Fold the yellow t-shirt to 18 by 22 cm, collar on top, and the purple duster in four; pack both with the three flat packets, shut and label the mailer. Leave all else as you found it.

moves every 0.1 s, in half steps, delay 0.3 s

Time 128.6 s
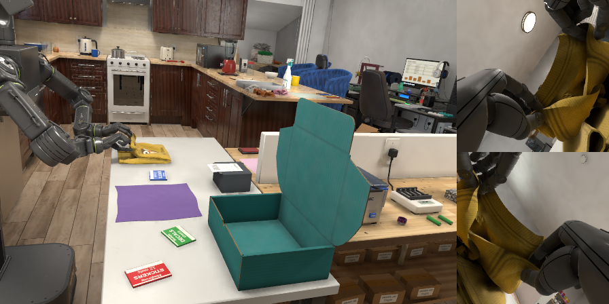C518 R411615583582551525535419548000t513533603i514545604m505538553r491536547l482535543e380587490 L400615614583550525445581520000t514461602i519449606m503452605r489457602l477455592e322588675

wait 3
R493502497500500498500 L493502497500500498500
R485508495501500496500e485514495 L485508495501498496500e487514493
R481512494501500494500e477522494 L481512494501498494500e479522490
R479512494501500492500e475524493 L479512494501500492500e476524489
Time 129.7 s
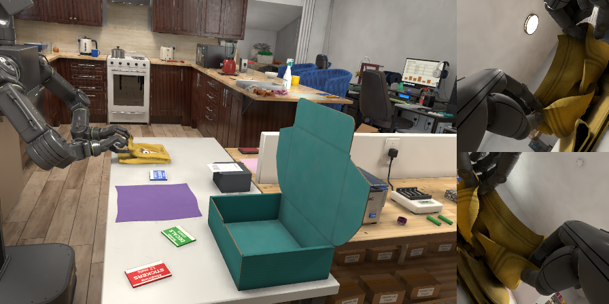C518 R408617582584547526532418547000t513533603i514545604m505538553r491536547l482535543e376591489 L397617613584547526447582521000t514461602i519449606m503452605r489457602l477455592e317592673

R494500497500500498500 L494500497500500498500
hold
R498500500
hold
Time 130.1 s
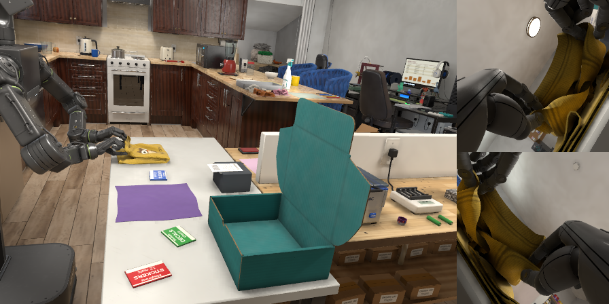C518 R406619582585546526530417546000t513533603i514545604m505538553r491536547l482535543e373593488 L395619613585545526449583522000t514461602i519449606m503452605r489457602l477455592e316594672

hold
R498498500
R500496500t502516493i502484493 L500498500t501487494i498514495m501506497
Rt502515494i502485494e493506495 L502496500t499497499i499508498m500502499r500496501l500496500e490506498
R502494500t501510496i501490496m500500502r500500501l500500501 L502494500t499508502i499502499m500498500r500493500l500494500e486508497
R502494500t500501499i498499499m500499506r500498505l501499504e485510493 L502494502t498511503i500501500m500498500r500493500l500494500e484510497
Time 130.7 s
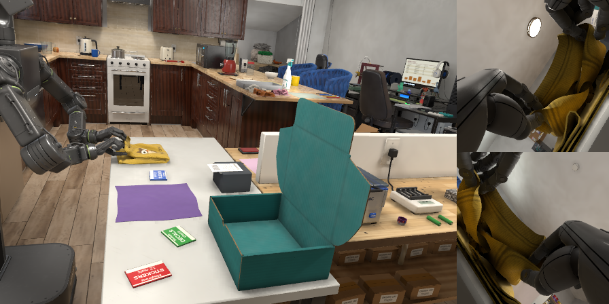C518 R406619582585545526530417546000t513533603i514545604m505538553r491536547l482535543e373593488 L395619613585545526449583522000t514461602i519449606m503452605r489457602l477455592e315594672

R500492500t500493501i497509501m500499507r500498507l501497505e485510493 L500494502t499514502i500496499m500494500r500492500l500493500e486508497
R502492500t500494501i497507501m500500505r500499506l501498506e485510493 L502494500t499508501i500498500m500498500r500497500l500496500e486508497
Rt500489501i497513501m500500504r500500504e487508493 L502494500t500507500i500494500m500494500r500494500l500493500e486508497
R502494500t500493501i499507501m500500502 L502494500e486508497
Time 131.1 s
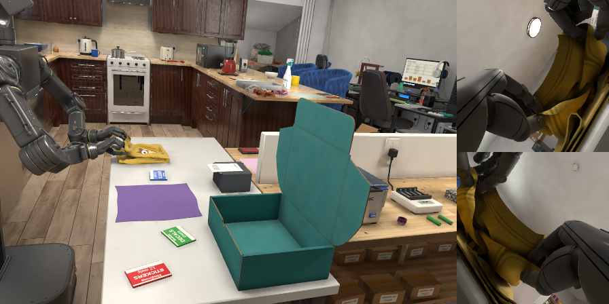C518 R407618582585545526530417546000t512532603i515544604m505537555r491535548l482535544e372594488 L395618613585545526449583522004t513467604i518450605m503450605r489451602l477450592e314595672

Ri500505500
Rt500499500i500501500m500500501r500500501
hold
L498498500
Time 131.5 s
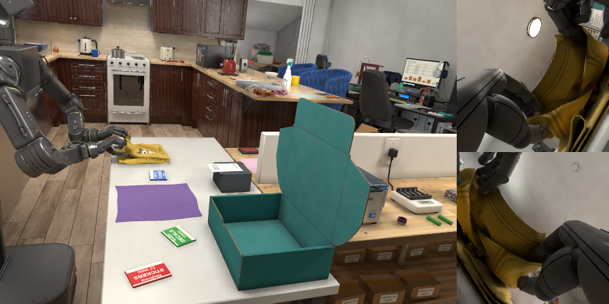C518 R407617582585545526530417546011t512522604i513556606m506537562r491534555l482532550e370595487 L396617613585545526449583522021t512477604i518444605m503444605r489444602l477442592e311597671

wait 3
R493500497e487508493 L492500499
R487500493500500502500e479510490 L486500497500500502500e484508497
R478500490e474512485 L476500496e474510497
R470500486500500502500e475510483 L469500494500500502500e468512498
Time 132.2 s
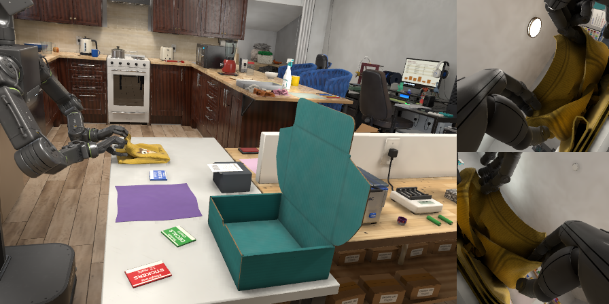C518 R407617582585545526530417546012t512522604i513557605m506537562r491534555l482533550e369596487 L396617613585545526449583522022t513478604i518443606m503443605r489443602l477442592e311597671

R466498485500500502500e473510483 L465498493500500502500e466510498
R466498485499500504500e471510480 L463498493499500504500e466510498
R466496485497500506500e471508480 L463496493497500506500e465508500
R466494484497500507500e471506480 L463494493497500507500e465506500
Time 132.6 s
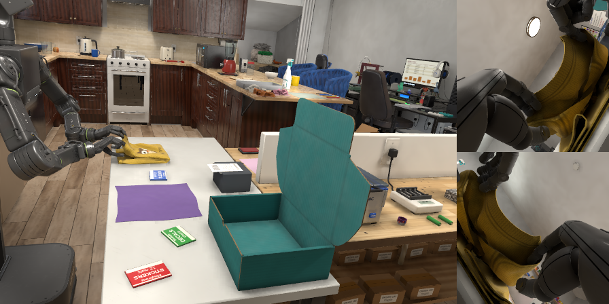C518 R403617580585546526531417547012t512522604i513557605m506537562r491534555l482533550e365597484 L392617612585546526448583522022t513478604i518443606m503443605r489443602l477442592e306599671

R465492483497500507500e473504479 L462492495497500507500e465504500
R466492484499500508500e473504481 L462492495499500508500e465504500
R472492487499500506500e475506483 L470494496499500506500e470504498
R479494490499500504500e478506488 L478494496499500504500e474506497
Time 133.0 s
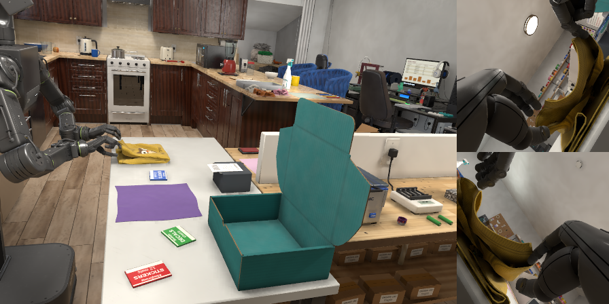C518 R398617577583550525534419548012t512522604i513557605m506537562r491534555l482533550e360599481 L386617611583550525445581520022t513478604i518443606m503443605r489443602l477442592e300600671

Re485504493
L492498499
hold
R498498500 L498498500
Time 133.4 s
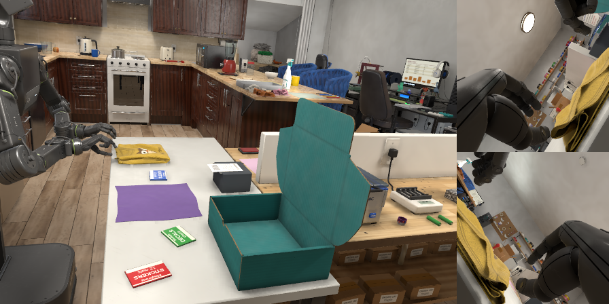C518 R394616576581553525537421549012t512522604i513557605m506537562r491534555l482533550e357599479 L382616611581553525443579520022t513478604i518443606m503443605r489443602l477442592e297600671

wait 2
R509494504499500506500 L507492507497500506500
R521486508495500513500 L517486519493498513500
R536476513494502523500 L530476534490496522500
R546470517492502533500 L541470544486496530500
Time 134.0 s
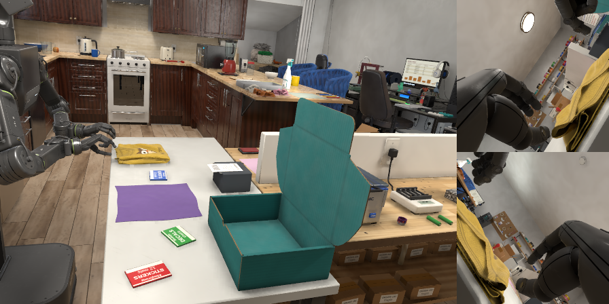C518 R394616576581553525537421549012t512522604i513557605m506537562r491534555l482533550e357599478 L382616611581553525442579519022t513478604i518443606m503443605r489443602l477442592e296600671

R549470519491502537500 L542470547485496536500
R545472519491500539500t500498500i500502500 L541472544483496537500r500499500l500499500
R540478516491502539500 L533480541483496537500
R532484514490502541500t500497500i500503500 L526486537485494538500t500501500i500499500m500499500r500499500l500498500
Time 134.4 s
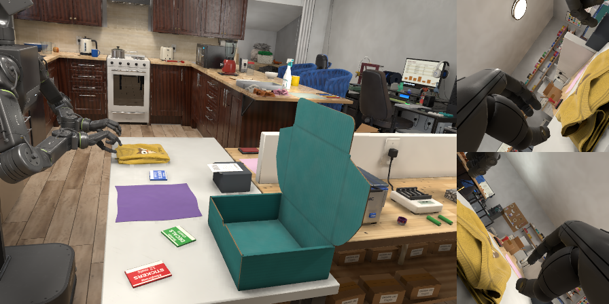C518 R400613578573564522548428551012t512522604i513557605m506537562r491534555l482533550e360598480 L387613616573564523432572514022t513478604i518443606m503443605r489443602l477442592e298598673

R528490511490504541500t500496500i500503500e547478529 L520492536485494538500e534462525
R526494511488504541500t500497500e547476531 L518494534485492538500t500502500i500498500m500498500r500499500e537462521
R525496509488506541500t500495500i500504500 L518494534485492538500m500499500
R525496509490506541500t500498500i500502500 L516496532484492540500t500502500m500499500r500498500l500499500
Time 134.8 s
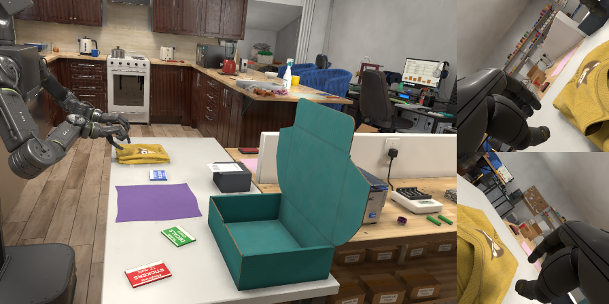C518 R407610581555582516565446554016t512519604i513560605m506537562r491534555l482533550e369595485 L392610624555582518416555505023t512479604i518443606m503443605r489442602l477440592e304590679

R521496508490506541500t500495500i500505500 L515496529484492540500m500499500r500499500
R519496510491506539500t500498500i500502500e541474532 L513496529486492540500i500499500r500499500l500498500
R517496507491504539500t501494500i500506500e558442525 L511496527485492538500m500499500
R515496507491506539500t501498500i500502500e564426518 L509496526485492538500t500501500i500499500m500499500r500499500
